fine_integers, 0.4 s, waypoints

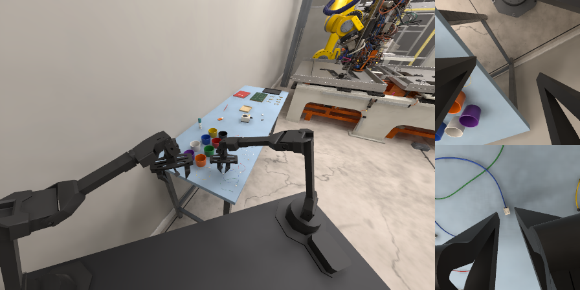R 402 -212 24, -1 0 -100, 29 96 0, 18. L 284 31 188, 2 -2 -100, 2 100 -2, 66. Camera -125 -24 668, 75 -22 -63, -28 -96 0
40204,-21169,2411,-4611,-31026,52,1780,28368,3085,18775,279,31202,-255,6600

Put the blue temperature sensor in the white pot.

40334,-21257,1364,-4611,-31026,52,1789,28371,3084,18782,278,31202,-255,6600
